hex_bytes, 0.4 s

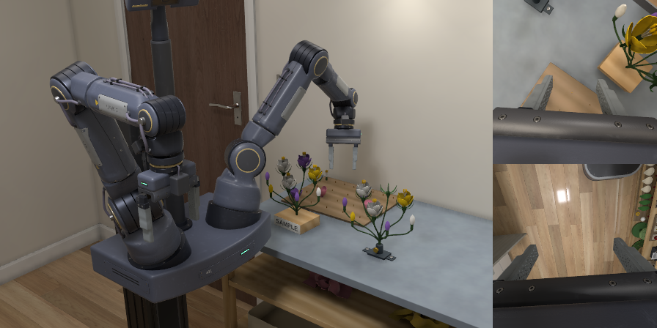R -170 557 1128, 0 100 0, 67 0 74, 110. L 286 773 1950, -7 92 -38, -98 1 20, 63. Base. Camera 973, -1 36 93, 100 4 0

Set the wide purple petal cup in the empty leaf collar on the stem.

8048047FE8008008000004BFB6D8B773863AA366D9800800800
